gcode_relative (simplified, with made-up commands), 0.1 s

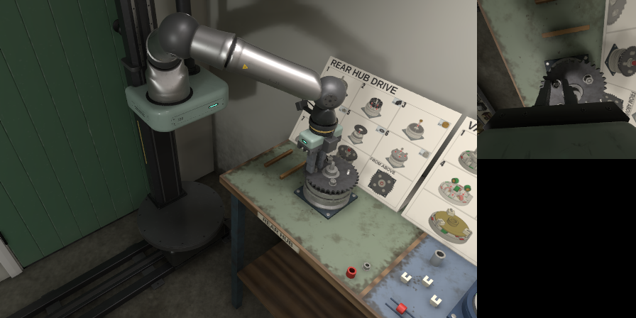R 626 107 911, 1 0 -100, 6 100 0, 23. Base. Camera 1063 -514 1559, -59 48 -65, 62 78 1

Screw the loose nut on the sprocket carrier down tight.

G91 G1 X0.5 Y0.0 Z0.0 A0.0 B0.0 C8.3 S23.1
